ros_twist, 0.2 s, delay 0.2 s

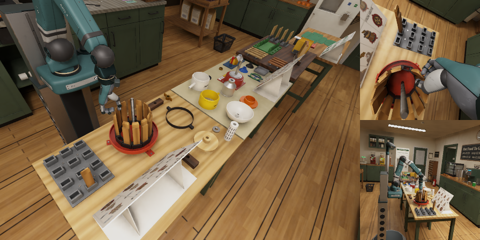R 454 34 1015, 29 53 -80, -39 -70 -60, 9, tips 19 54 118, 23 76 101, 5 79 106. Base. Camera 989 -294 1585, -38 59 -71, 75 65 13

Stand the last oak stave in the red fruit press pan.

twist: {linear: {x: 0.124, y: -0.202, z: 0.037}, angular: {x: 0.01, y: 0.02, z: -0.96}}
gripper: {position: 0.008}
thumb: {thumb_x: 0.002, thumb_y: 0.007, thumb_z: -0.002}
index: {index_x: 0.000, index_y: 0.000, index_z: 0.000}
middle: {middle_x: 0.000, middle_y: 0.000, middle_z: 0.000}
cmd_vel: {linear: {x: 0.000, y: 0.000}, angular: {z: 0.00}}
